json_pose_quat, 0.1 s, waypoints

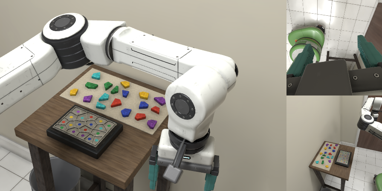R 440 -485 247, 0 0 -100, 0 -100 0, 94. Base. Camera -25 -474 836, 77 12 -63, 18 -98 4
{"arm": {"position": [0.440, -0.485, 0.247], "rotation": [0.000, -1.000, 0.000, 0.000], "gripper": 0.094}, "base": [0.000, 0.000, 0.000]}

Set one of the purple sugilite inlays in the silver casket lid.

{"base": [0.072, 0.007, 0.033]}
